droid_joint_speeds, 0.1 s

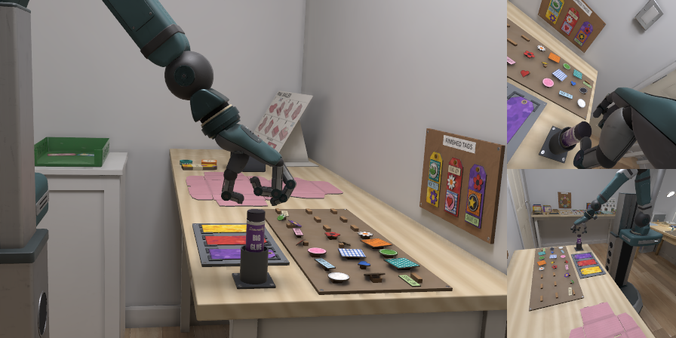R joints 105 11 129 3 0, -47 -460 123, 0 0 -100, -25 -97 0, 26, tips 16 19 106, 16 76 108, 6 44 74. Torso joints 595. Base. Camera -939 -294 343, 97 -17 -17, -17 -98 4

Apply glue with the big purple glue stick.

[0.01, 0.16, 0.04, -0.20, -0.01, 0.72, 0.000, 0.000, 0.000, 0.000, 0.000, 0.000, 0.000, 0.000, 0.000, 0.000, 0.000, 0.000, 0.00]
